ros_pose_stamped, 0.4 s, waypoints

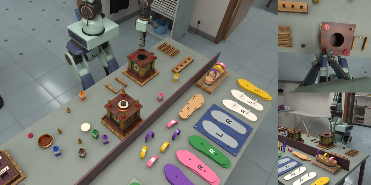R 340 134 964, 0 0 -100, 33 -94 0, 14. Base. Camera 1030 -713 1746, -41 52 -75, 73 68 6
pose: {position: {x: 0.3398, y: 0.1339, z: 0.9637}, orientation: {x: -0.986, y: -0.169, z: -0.001, w: 0.001}}
gripper: {position: 0.0143}
base: {forward: 0.0000, left: 0.0000, turn_left: 0.000}

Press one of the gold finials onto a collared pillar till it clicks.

pose: {position: {x: 0.3398, y: 0.1340, z: 0.9587}, orientation: {x: -0.986, y: -0.169, z: -0.001, w: 0.000}}
gripper: {position: 0.0325}
base: {forward: -0.0001, left: -0.0002, turn_left: 0.000}
